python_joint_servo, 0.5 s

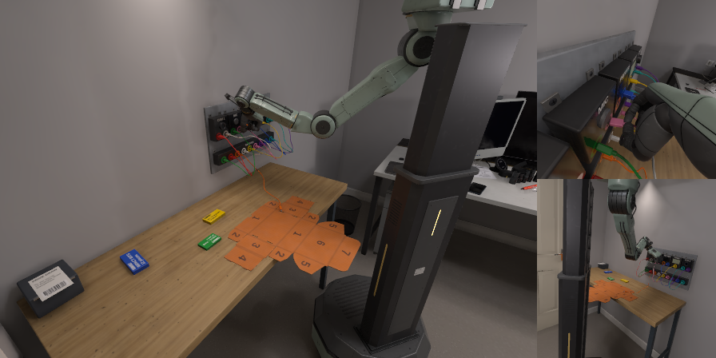R joints -61 41 72 -45 -104 108, 542 511 297, 34 25 -91, 59 -81 0, 0, tips 22 50 127, 27 62 130, 8 53 87, -14 48 78. Torso joints 784. Base. Camera -739 787 689, 85 -26 -45, -30 -96 0
arm.servo_j([-1.069, 0.714, 1.260, -0.785, -1.816, 1.892])
arm.gripper.move(0.000)
arm.move_thumb(0.022, 0.050, 0.127)
arm.move_index(0.027, 0.062, 0.130)
arm.move_middle(0.008, 0.053, 0.087)
arm.move_ring(-0.014, 0.048, 0.078)
torso.move(0.784)
base.move(0.000, 0.000, 0.000)

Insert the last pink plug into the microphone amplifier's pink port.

arm.servo_j([-1.064, 0.751, 1.189, -0.776, -1.782, 1.908])
arm.move_thumb(0.027, 0.074, 0.109)
arm.move_index(0.031, 0.036, 0.109)
arm.move_middle(0.008, 0.053, 0.079)
arm.move_ring(-0.014, 0.049, 0.072)
